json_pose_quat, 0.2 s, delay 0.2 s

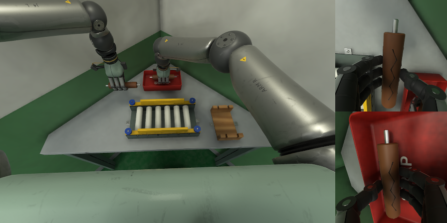R 745 4 41, 41 1 -91, -91 0 -41, 25, tips 0 -22 144, 23 21 146, 0 21 146, -23 20 146. L 590 215 144, 1 -1 -100, 100 -1 1, 25, tips 0 22 144, 23 -21 146, 0 -21 146, -23 -21 146. Base. Head -2 59. Camera 126 -1 635, 51 -2 -86, -3 -100 0
{"right": {"position": [0.745, 0.004, 0.041], "rotation": [0.152, -0.692, 0.690, -0.148], "gripper": 0.025, "thumb": [0.000, -0.022, 0.144], "index": [0.023, 0.021, 0.146], "middle": [0.000, 0.021, 0.146], "ring": [-0.023, 0.020, 0.146]}, "left": {"position": [0.590, 0.215, 0.144], "rotation": [0.005, 0.710, 0.705, 0.000], "gripper": 0.025, "thumb": [0.000, 0.022, 0.144], "index": [0.023, -0.021, 0.146], "middle": [0.000, -0.021, 0.146], "ring": [-0.023, -0.021, 0.146]}, "base": [0.000, 0.000, 0.000], "head": [-0.034, 1.027]}

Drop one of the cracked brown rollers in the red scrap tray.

{"right": {"position": [0.747, 0.004, 0.035], "rotation": [0.153, -0.692, 0.690, -0.149], "gripper": 0.011, "thumb": [0.000, -0.006, 0.138], "index": [0.023, 0.011, 0.143], "middle": [0.000, 0.012, 0.143], "ring": [-0.023, 0.011, 0.143]}, "left": {"position": [0.590, 0.215, 0.145], "gripper": 0.011, "thumb": [0.000, -0.008, 0.130], "index": [0.023, -0.003, 0.139], "middle": [0.000, -0.004, 0.140], "ring": [-0.023, -0.003, 0.139]}, "head": [-0.036, 1.026]}
